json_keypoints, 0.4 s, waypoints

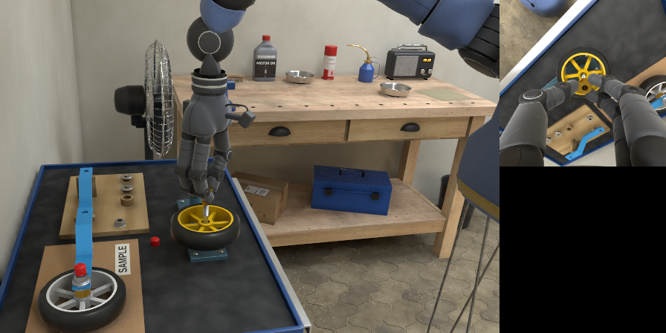R 738 -137 131, 1 2 -100, 70 71 2, 12, tips 0 -18 176, 15 18 178, -15 16 178. Camera 910 666 531, -27 -87 -40, -96 28 5
{"arm": {"points": [736.9, -138.6, 251.4, 726.5, -148.0, 131.1, 749.3, -125.0, 131.7], "thumb": [0.0, -17.9, 176.4], "index": [15.2, 18.0, 178.2], "middle": [-15.2, 15.8, 177.6]}}

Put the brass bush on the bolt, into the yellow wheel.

{"arm": {"points": [736.3, -139.0, 215.7, 729.9, -144.1, 95.6, 743.9, -129.9, 95.9], "thumb": [0.0, -10.7, 173.6], "index": [15.2, 10.8, 175.5], "middle": [-15.2, 11.9, 176.4]}}
